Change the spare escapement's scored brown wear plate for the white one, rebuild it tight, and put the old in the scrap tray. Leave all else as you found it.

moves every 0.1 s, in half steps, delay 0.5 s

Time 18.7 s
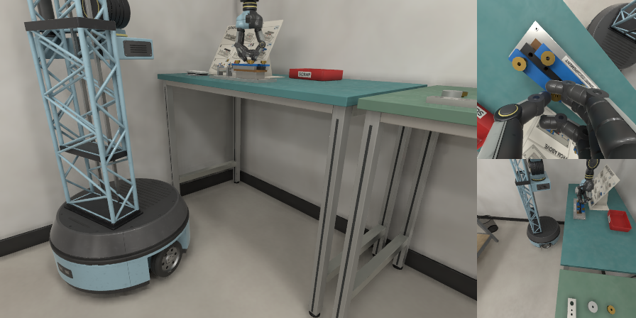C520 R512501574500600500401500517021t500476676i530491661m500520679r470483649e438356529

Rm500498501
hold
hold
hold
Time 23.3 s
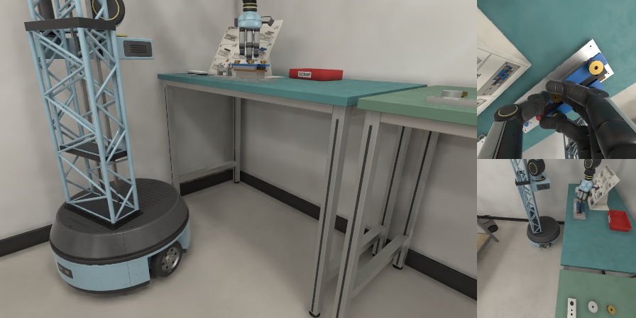C520 R513501574500600500494500400019t500477676i530491661m500520679r470483649e431350578

hold
R500502502500460500500
R500502502500420500500
R500502500500402500500e506496460
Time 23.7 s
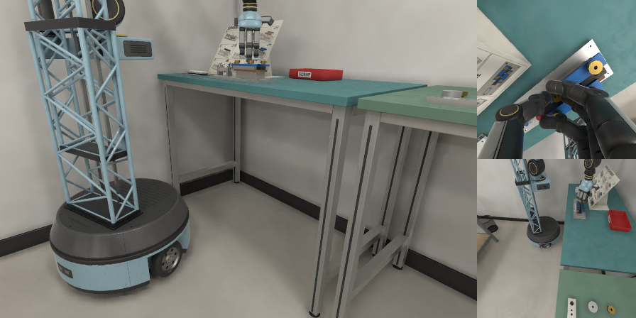C520 R513501574500600500494500400017t500478677i530491661m500519680r470483649e431350578

R500502500500400500500
R498502500500400500500
R498502502500400500500
R498502502500402500500
R498502502500402500500
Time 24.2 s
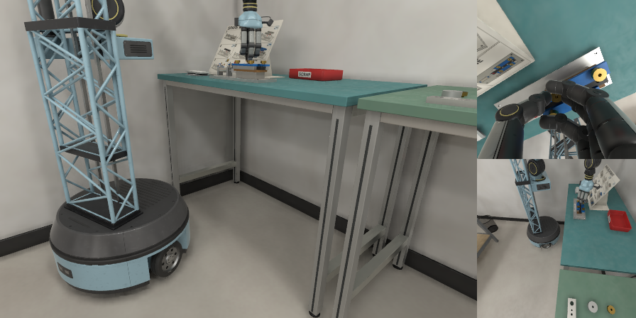C520 R513501574500600500530500404017t500479677i530491661m500519680r470483649e431350573

R498502502500400500500
R498502500500400502500
R498502500500400502500e508502458
R498502500500400502500
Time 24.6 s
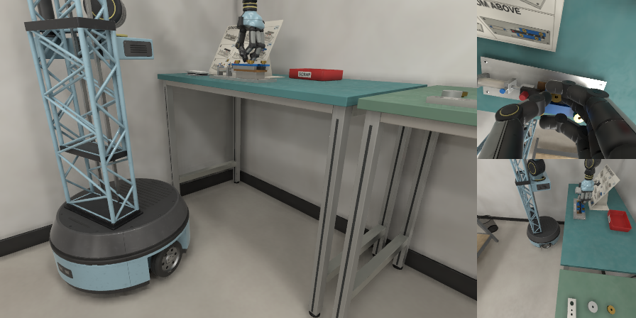C520 R513501574500600500580500440017t500479677i530491661m500519680r470483649e432349568

R498502500502400500500
R498502500500402500500
R498502500500402500500
R498502500500400500500
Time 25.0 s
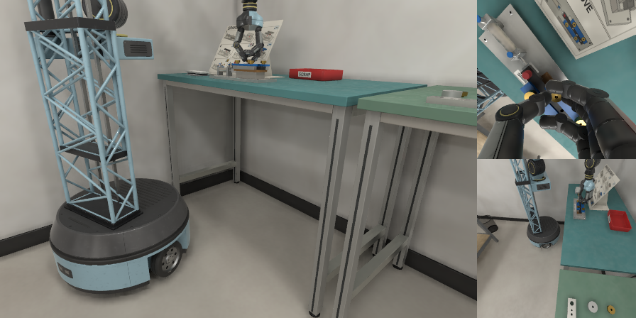C520 R513501574500600499599500515017t500479676i530491661m500519680r470483649e433349559

R498502500500400500500
R498502500500402500500
R498502500500402502500
R500502500500402502500e510512454
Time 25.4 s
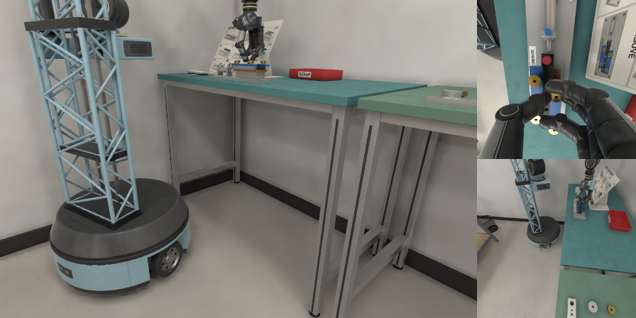C520 R513501574500600500572500570017t500479676i530491661m500519680r470483649e433350554

R500502500500402500500
R498502498500400500500t500500499m500497498
R500502500500398500500t500501499m500496496
R500502500500398500500t500501498
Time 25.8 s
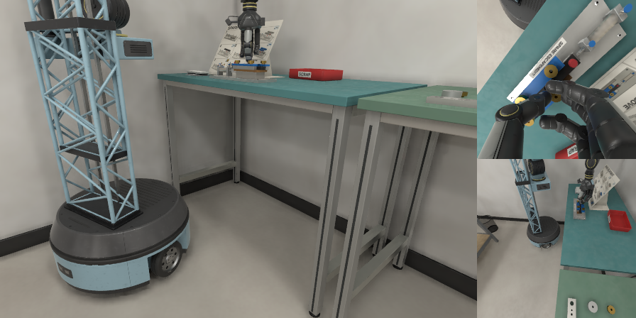C520 R513501574501600500500500600017t500479676i530491661m500519680r470483649e435351545

R500500498500398500500t500504498m500494496
R500500500500400500500t500505498m500491496
R500500500500430500500t500506498m500489497e510514458
hold
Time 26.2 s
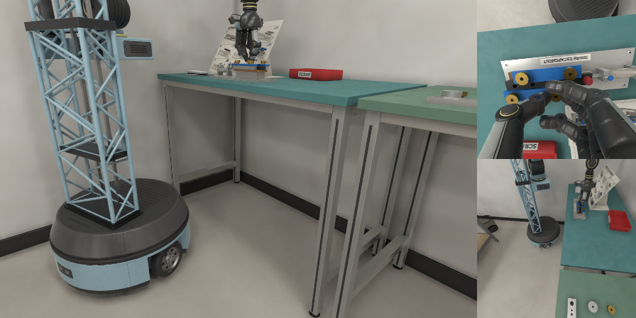C520 R512501574500600500434500575018t500478677i530491661m500519680r470483649e436353537

hold
R502502500500500500500
Rt500501501m500498501
Rt500494501m500505501
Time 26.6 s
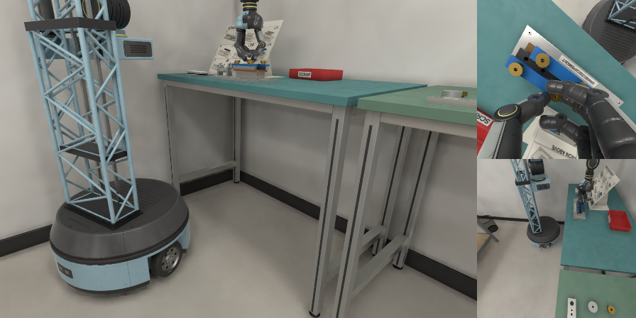C520 R512501574500600500402500521017t500478676i530491661m500518677r470483649e438356530

Rt500489501m500512500
Rt500484499m500509498
Rt500492499m500510498
Rt500500499m500502499
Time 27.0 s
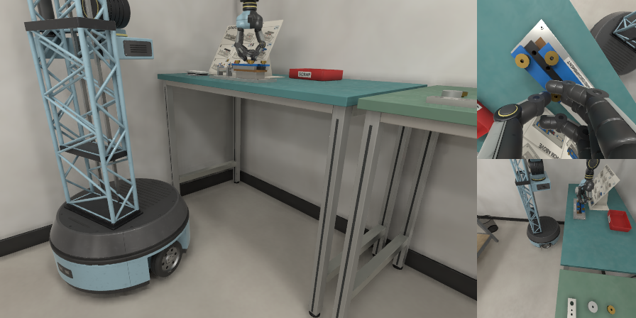C520 R512501574500600500400500507016t500479675i530491661m500518678r470483649e438357527

Rt500504500m500499501
Rt500505500
hold
hold
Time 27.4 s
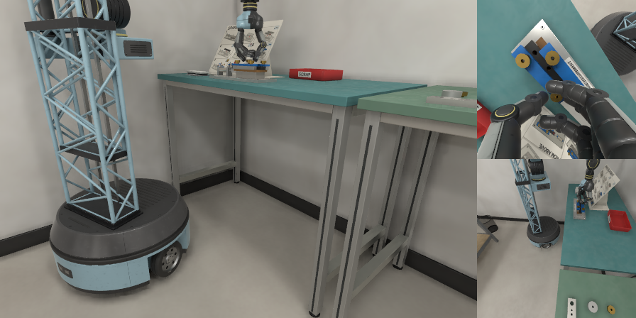C520 R513501574500600500400500507036t500468676i530491661m500527677r470483649e439357527

hold
hold
R498496500500514500500
R498494500500532500500
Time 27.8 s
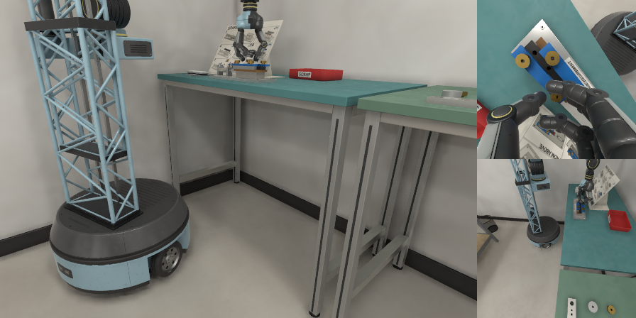C520 R513501574500600500400500507034t500470676i530491661m500528678r470483649e438357527

R500494500500560500500
R500496502502584500500
R500496502502598500500
R500498500500602500500
R500500500500602500500
R500500500500600500500
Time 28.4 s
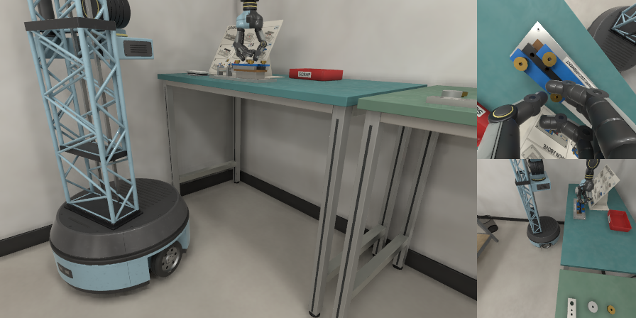C520 R512500574500600500403500523032t500472675i530491661m500527678r470483649e437355530

R498498500500600502500
R500498500500600502500
R500500500500598500500e495496532
R500500500500596500500
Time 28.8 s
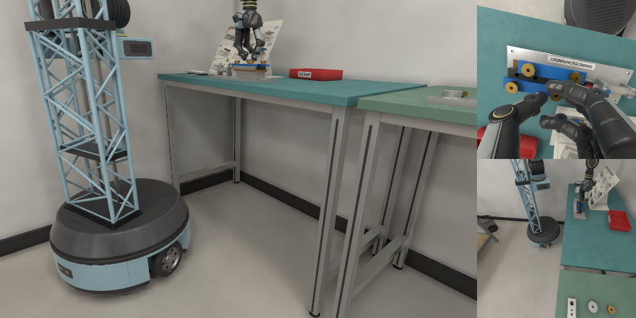C520 R512500574500600500434500575032t500472675i530491661m500527678r470483649e435352537

R500500500500596500500
R500500502500596500500
R500500500500596500500
R500500498500596500500
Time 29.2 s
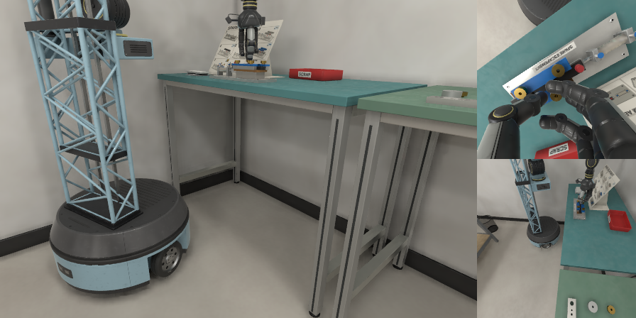C520 R513500574500600500510500600032t500472675i530491661m500527678r470483649e434350548

R500500500500596500500
R500500502500596500500e497498528
R498500500500598500500
R498500498500598500500
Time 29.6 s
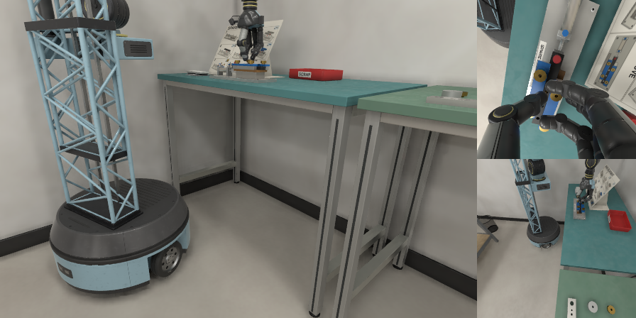C520 R512500574500600500565500576032t500472675i530491661m500527678r470483649e433349553

R500500500500596500500
R500500502500596500500
R500500500500596502500
R500500500500596502500
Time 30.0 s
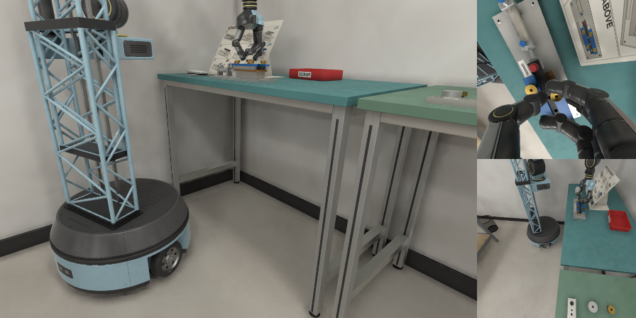C520 R513500574500600500599500516032t500472675i530491661m500527678r470483649e432349559

R500500500500596500500e497502528
R500502500498596500500
R498504500498598500500
R500508500500592500500
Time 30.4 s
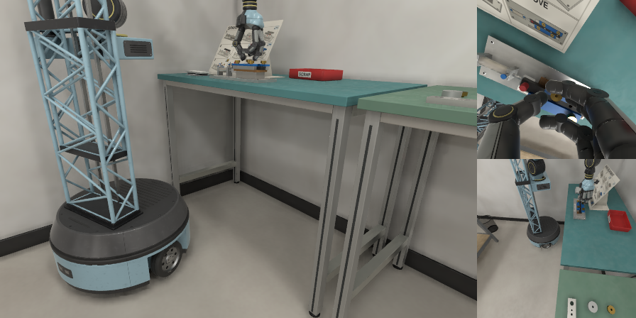C520 R513500574500600500585500448032t500472675i530491661m500527678r470483649e431349566

R500506500500562500500
hold
hold
hold
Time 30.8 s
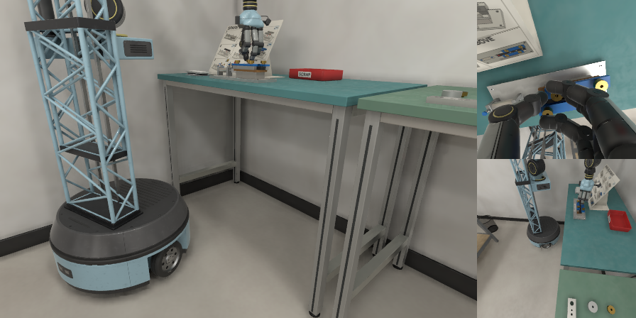C520 R512500574500600500532500405032t500472675i530491661m500527678r470483649e431349573

Rt500508500m500490500
hold
Rm500491500
Rm500495500
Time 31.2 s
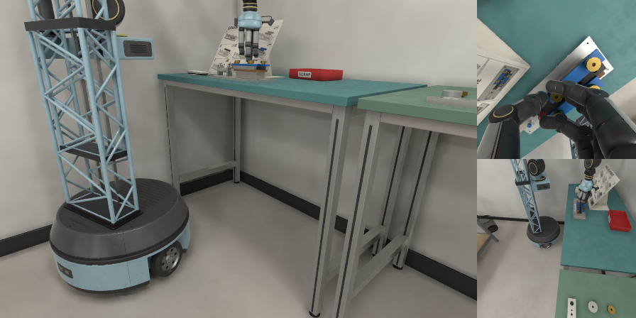C520 R512501574500600500487500401032t500472675i530491661m500527678r470483649e431350578

Rt500504500m500492499
Rt500505500m500489498
Rt500507500m500486497
Rt500508499m500484495
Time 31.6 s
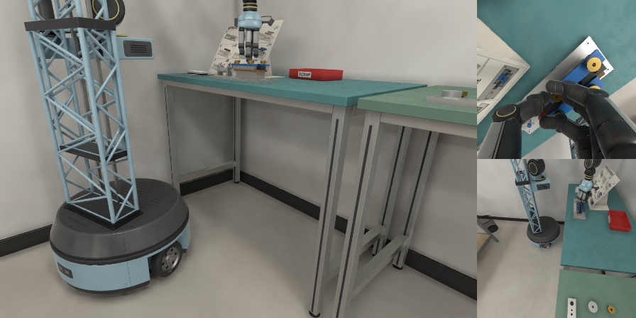C520 R512501574500600500487500401019t500478676i530491661m500520679r470483649e431350578

Rt500509498m500483494
Rt500510496m500483493
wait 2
R500504502500462500500
R500502502500422500500e503496466
R500502500500402500500
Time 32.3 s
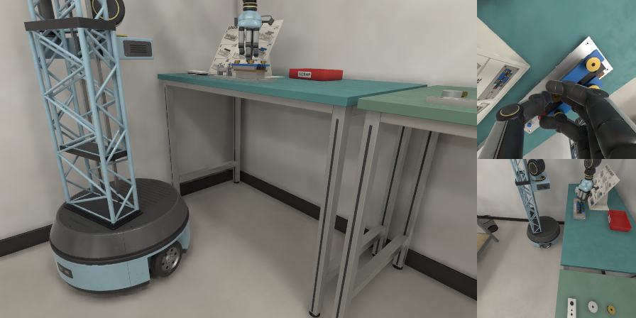C520 R512500574500600500487500401017t500479677i530491661m500518680r470483649e431350578

R500502500500400500500
R500502502500400500500
R500502502500400500500
R498502502502400500500
R498502502502400500500
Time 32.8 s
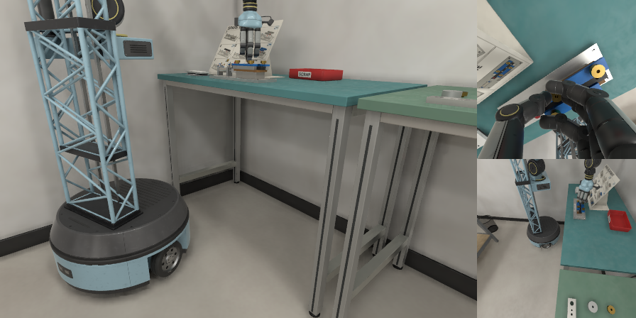C520 R512500574500600500522500402017t500479676i530491661m500519679r470483649e431350573

R498502500500400500500
R498502502500400500500
R498502502500400500500
R498502500500400502500e508504460
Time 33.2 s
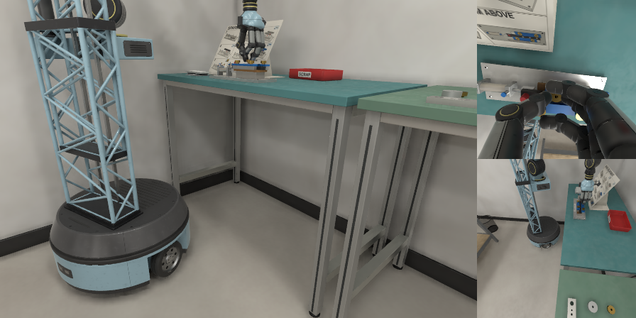C520 R513500574500600499580500440017t500479676i530491661m500519679r470483649e432349566

R498502502500402502500
R498502500500402500500
R498502500500400500500
R498502500500400500500
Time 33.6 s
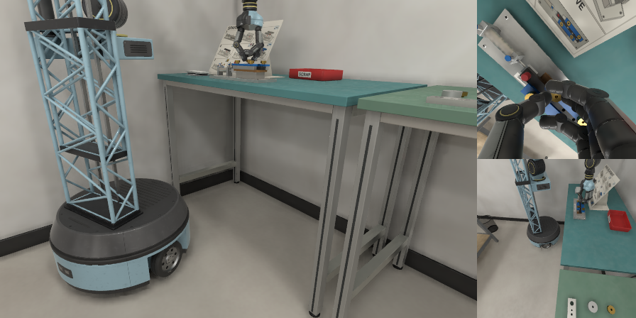C520 R513500574500600500600500507016t500479676i530491661m500519679r470483649e432349560

R498502500500400502500
R498502500500400500500
R498502500500400500500e508508454
R498502500500400500500
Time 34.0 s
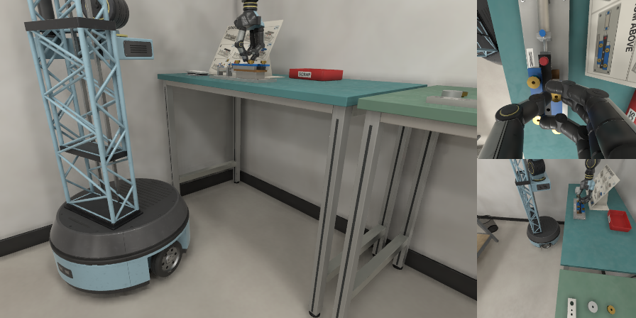C520 R513500574500600500577500564016t500479676i530491661m500519679r470483649e433350554

R498502498500402500500
R498502500500400500500
R498502498500398500500
R498502498500398502500
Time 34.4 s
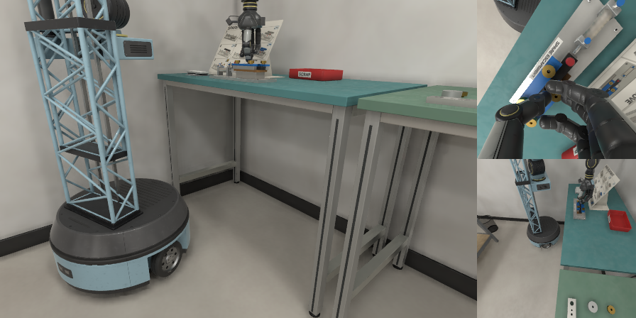C520 R513500574500600500507500600016t500479676i530491661m500518679r470483649e434351545

R498502498500398500500
R500502498500398500500
R500502498500428500500
hold
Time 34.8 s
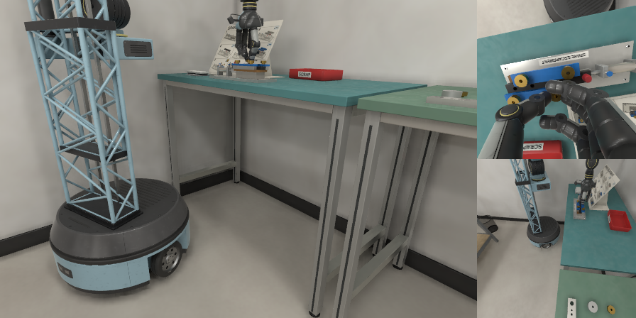C520 R512500574501600500448501585016t500479676i530491661m500518679r470483649e435352539

R500502500500494500500
hold
Rt500492500m500508500
Rt500481499m500512500
